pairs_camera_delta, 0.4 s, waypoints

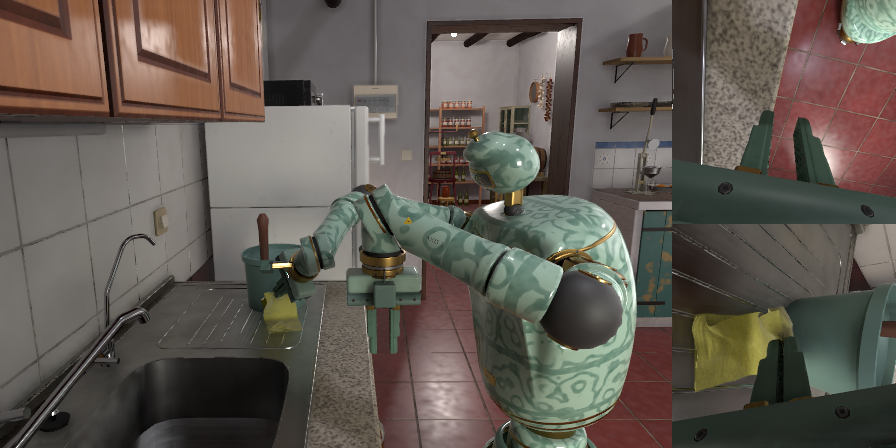R -136 161 1165, -47 48 74, -37 -87 33, 3. L 75 190 771, 3 98 20, 100 -2 -3, 20. Camera 475, -2 -98 -20

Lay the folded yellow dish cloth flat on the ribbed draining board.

R: position x=+16 y=+49 z=-11 rotation rx=+2.4 ry=-0.3 rz=+1.8 grip=-3 | L: position x=+0 y=+0 z=+0
